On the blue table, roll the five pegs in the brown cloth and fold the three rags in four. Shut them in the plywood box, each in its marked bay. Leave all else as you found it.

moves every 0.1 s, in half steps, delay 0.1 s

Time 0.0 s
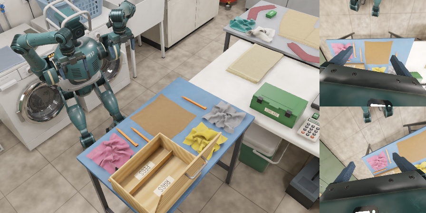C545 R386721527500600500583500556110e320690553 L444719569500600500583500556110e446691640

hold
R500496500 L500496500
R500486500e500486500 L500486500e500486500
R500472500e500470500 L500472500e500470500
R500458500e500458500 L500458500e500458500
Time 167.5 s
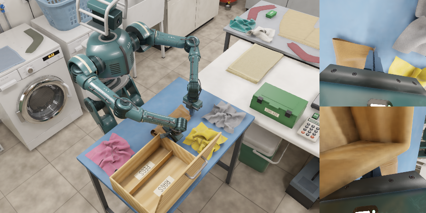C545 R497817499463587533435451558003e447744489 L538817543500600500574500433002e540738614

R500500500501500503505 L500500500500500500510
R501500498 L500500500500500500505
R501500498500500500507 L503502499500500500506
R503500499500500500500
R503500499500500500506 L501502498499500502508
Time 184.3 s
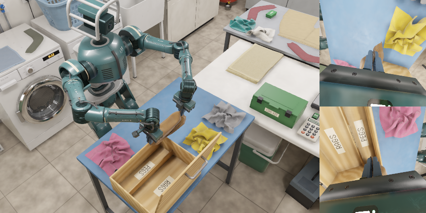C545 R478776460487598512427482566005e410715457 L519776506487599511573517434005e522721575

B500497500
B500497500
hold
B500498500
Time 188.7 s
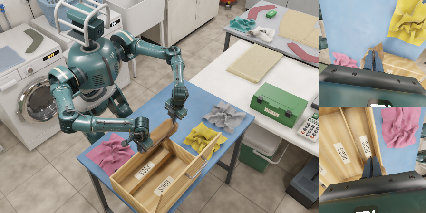C545 R467776447487598512427482566005e399715445 L508776494487599511573517434005e511721563

hold
B500498500
hold
hold
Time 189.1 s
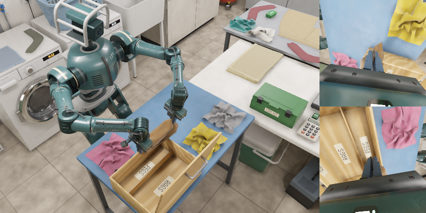C545 R466776447487598512427482566005e399715444 L508776493487599511573517434005e511721562

hold
hold
hold
B500499500
B500498500
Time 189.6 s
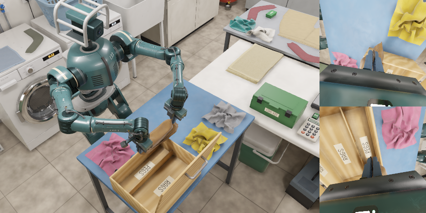C545 R466776447487598512427482566005e399715444 L508776493487599511573517434005e510721562

hold
B500498500
B500497500
B500497500
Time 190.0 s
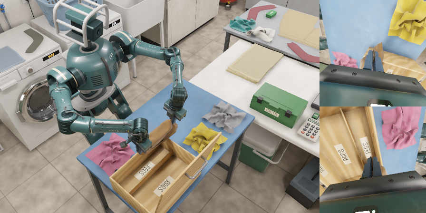C545 R466776446487598512427482566005e398715443 L507776493487599511573517434005e510721562

B500497500
B500496500
B500496500
B500496500
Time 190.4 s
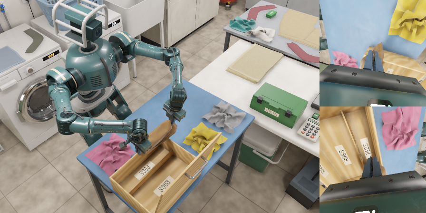C545 R465776445487598512427482566005e397715442 L506776492487599511573517434005e509721560

B500495500
B500495500
B500495500
B500495500
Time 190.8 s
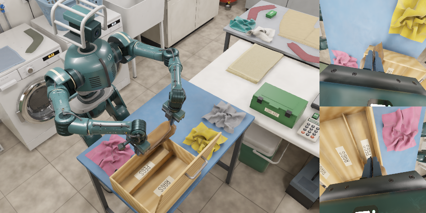C545 R464776444487598512427482566005e396715441 L505776490487599511573517434005e508721559

B500495500
B500494500
B500494500
B500494500
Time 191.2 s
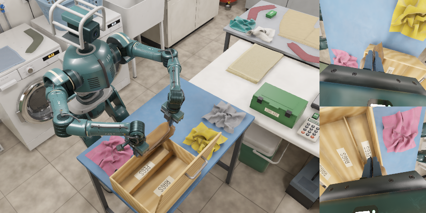C545 R462776442487598512427482566005e394715439 L504776489487599511573517434005e506721557

B500495500
B500495500
B500494500
B500494500
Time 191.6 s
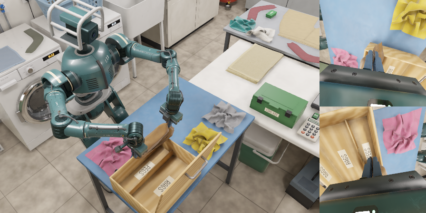C545 R461776440487598512427482566005e393715437 L502776487487599511573517434005e505721556

B499494500
B499495500
B500495500
B500495500
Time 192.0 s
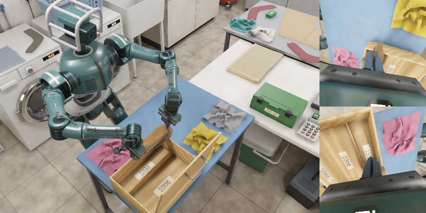C545 R459776439487598512427482566005e391715436 L500776485487599511573517434005e503721554

B500495500
B500496500
B500496500
B500496500
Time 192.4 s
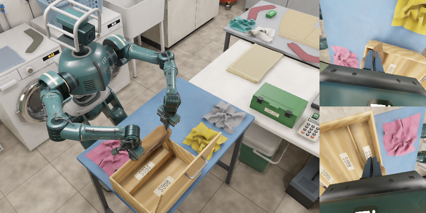C545 R458776437487598512427482566005e390715434 L499776484487599511573517434005e502721552

B500496500
B500497500
B500497500
hold
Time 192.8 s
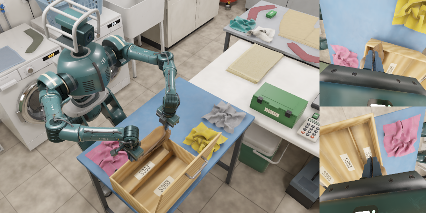C545 R457776436487598512427482566005e389715433 L498776482487599511573517434005e501721551

B500498500
hold
B500498500
hold
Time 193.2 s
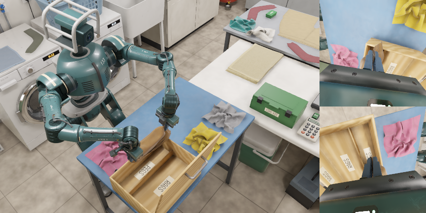C545 R456776435487598512427482566005e388715432 L498776482487599511573517434005e500721551

hold
hold
B500499500
B500498500
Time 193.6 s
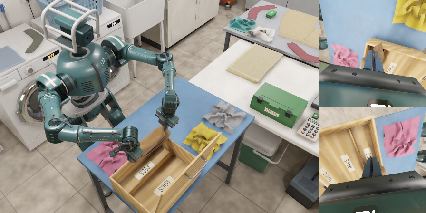C545 R456776435487598512427482566005e388715432 L497776482487599511573517434005e500721550

B500496500
B500496500
B500495500
B500495500
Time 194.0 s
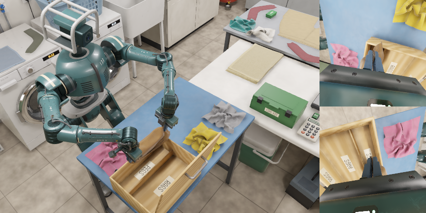C545 R455776434487598512427482566005e387715431 L497776481487599511573517434005e499721549

B500495500
B500495500
B500495500
B500496500
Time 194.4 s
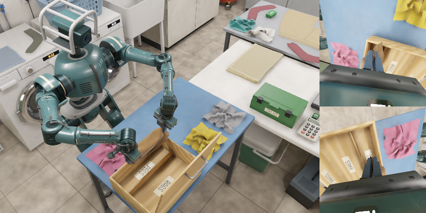C545 R454776433487598512427482566005e386715430 L495776479487599511573517434005e498721548

B500497500
B500498500
hold
hold
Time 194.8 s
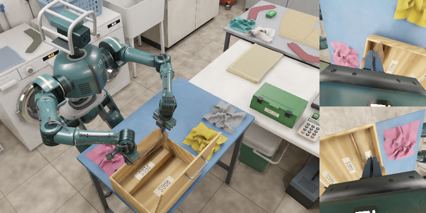C545 R453776432487598512427482566005e385715428 L494776478487599511573517434005e497721547

hold
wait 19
R497502497 L497502497
R492504491 L491504490
R485508482 L483508482
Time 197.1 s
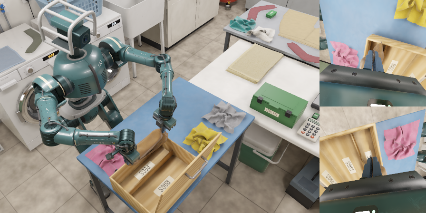C545 R453776431487598512427482566005e385715428 L494776478487599511573517434005e497721547

R479510476 L479512476
R479518474500500500500 L481518476
R484524480 L484524480
R488532485 L488532485
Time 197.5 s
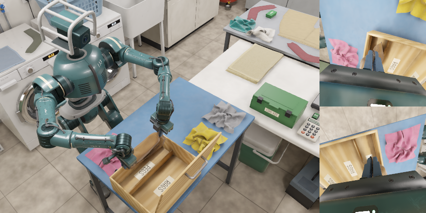C545 R449778427487598512427483566005e382717427 L490778473487599511573517434005e494723542

R492538491 L492540491
R496542494 L496544494
R498544495 L498542495
R498542495e506514500 L498542495
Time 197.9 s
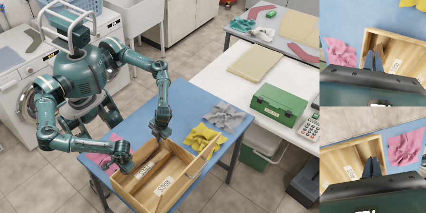C545 R447786425487598512427482566005e380721426 L489786471487599511573517434005e493727540

R499542497 L497542497
R501540498 L498542499e496516494
R500544500 L500542500e496514494
R500542500 L500542500
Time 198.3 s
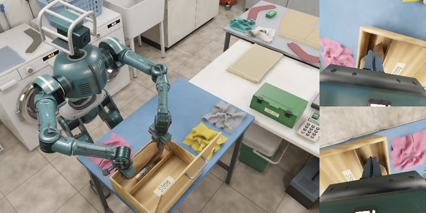C545 R447795424487598512427482566005e381724426 L488795470487599511573517434005e492732539

R500538500 L500538500
R500528500 L500528500
R500518500 L500518500
R500508500 L500508500
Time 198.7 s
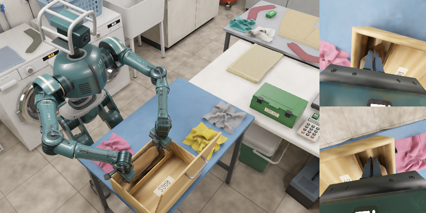C545 R447803424487598512427482566005e382728426 L488803470487599511573517434005e491735538

hold
hold
hold
hold
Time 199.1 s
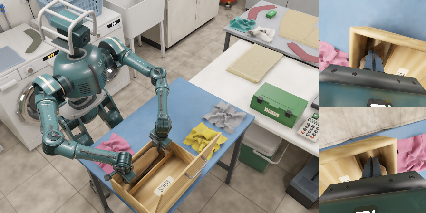C545 R447804424487598512427483566005e382728426 L488804470487599511573517434005e491736538

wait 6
R499502502 L500502500
R499504502 L500504500502500501500
R499508502 L497508501
R497510501 L497510501
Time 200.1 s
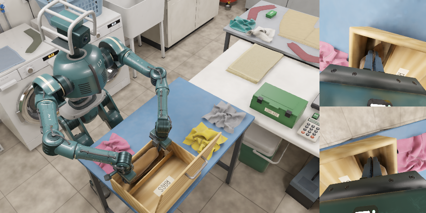C545 R447804424487598512427483566005e382729426 L488804470487599511573517434005e490736538

R497512501 L499512502
R499512502 L499510502
R499512502 L499510502
R499512502 L500512500
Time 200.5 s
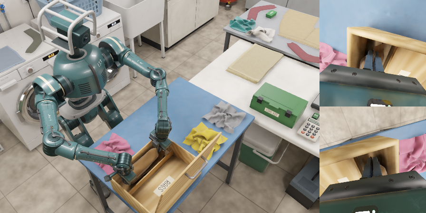C545 R447807424487598512427482566005e382730427 L488807471487598512573518434005e490738538

R500510500 L501512498
R503510497499500502500 L501510496501500503500
R506508496 L504508495
R506508496501500503500 L506508496501500503500
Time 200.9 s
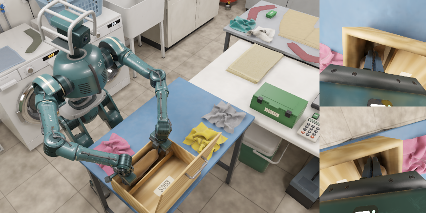C545 R447809424487598512427482566005e383731427 L488809471487598512573518434005e489739537

R506506494 L506506494501500503500
R506506494504500501500 L506506494
R506506494 L506506494502500501500
R506508496501500503500 L506508496504500501500
